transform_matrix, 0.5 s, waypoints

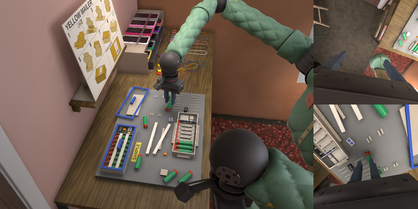R 728 -120 75, -2 1 -100, 90 -44 -3, 21. L 630 536 325, 0 0 -100, 0 -100 0, 110. Camera 741 786 865, 4 -74 -67, -100 -4 -2
right matrix: 0.438 0.899 -0.023 0.728 0.899 -0.437 0.014 -0.120 0.003 -0.027 -1.000 0.075; gripper: 0.021
left matrix: 1.000 0.000 -0.001 0.630 0.000 -1.000 -0.001 0.536 -0.001 0.001 -1.000 0.325; gripper: 0.110

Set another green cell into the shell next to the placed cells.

right matrix: 0.340 0.940 -0.002 0.734 0.940 -0.340 0.000 -0.136 -0.001 -0.002 -1.000 0.066
left matrix: 1.000 0.000 -0.002 0.630 0.000 -1.000 -0.002 0.536 -0.002 0.002 -1.000 0.325
